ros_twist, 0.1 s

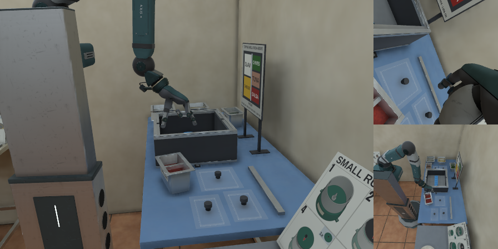R 0 -412 1027, -34 -5 -94, 33 -94 -7, 72, tips 15 -12 123, 15 106 123, 6 43 74. Base. Camera -961 -438 1326, 95 0 -30, -1 -100 -4

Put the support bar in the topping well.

twist: {linear: {x: 0.000, y: 0.000, z: 0.000}, angular: {x: 0.00, y: 0.00, z: 0.00}}
gripper: {position: 0.072}
thumb: {thumb_x: 0.000, thumb_y: 0.000, thumb_z: 0.000}
index: {index_x: 0.000, index_y: 0.000, index_z: 0.000}
middle: {middle_x: 0.000, middle_y: 0.000, middle_z: 0.000}
cmd_vel: {linear: {x: 0.097, y: -0.001}, angular: {z: -0.25}}
